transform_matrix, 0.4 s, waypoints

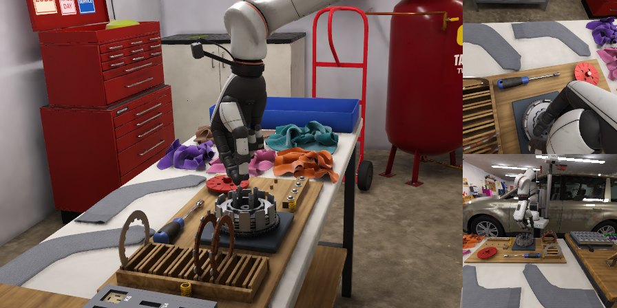R 606 188 162, -44 32 -84, 77 -35 -54, 0, tips 21 52 176, 23 81 178, 9 62 105, -14 57 94, -30 56 84. Base. Camera 10 933 506, 61 -74 -30, -78 -63 -4
matrix: 0.463 0.767 -0.444 0.606 0.881 -0.347 0.320 0.188 0.091 -0.539 -0.837 0.162; gripper: 0.000; thumb: 0.021 0.052 0.176; index: 0.023 0.081 0.178; middle: 0.009 0.062 0.105; ring: -0.014 0.057 0.094; little: -0.030 0.056 0.084
base: 0.000 0.000 0.000

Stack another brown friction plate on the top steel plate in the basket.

matrix: 0.058 0.983 -0.176 0.570 0.998 -0.062 -0.015 0.266 -0.026 -0.175 -0.984 0.166; thumb: 0.022 0.051 0.177; index: 0.023 0.082 0.179; middle: 0.009 0.062 0.106
